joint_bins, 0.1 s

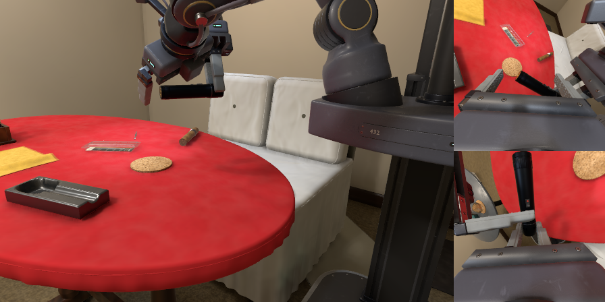R joints 50 7 4 121 14 46 -28, 304 -367 194, 21 37 -91, -46 -78 -42, 28. L joints -43 87 9 36 34 60 121, 388 -412 208, -41 -70 -59, -90 18 41, 110. Torso joints 532. Camera 786 37 267, -75 -58 -32, -62 79 2

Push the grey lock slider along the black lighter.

128 128 128 128 128 128 128 3 128 129 128 129 128 127 127 255 128
